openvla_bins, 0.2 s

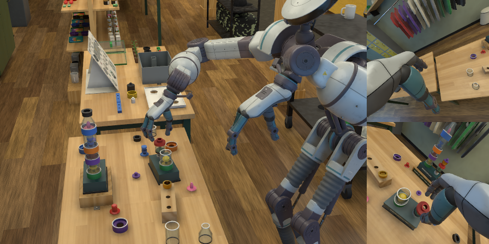R -106 54 2003, 3 89 45, -88 23 -42, 60, tips 21 18 153, 34 98 155, 9 98 155. L 194 51 1267, 0 89 45, 90 -20 39, 119, tips 22 14 152, 30 -130 154, 6 -130 154. Base. Camera 1123, -1 -89 -45

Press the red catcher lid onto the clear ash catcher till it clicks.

130 126 130 129 127 130 107 128 130 128 128 126 128 128 126 128 128 128 128 128 128 128 255 128 128 128 128 128 128 128 128 128 128 128 128
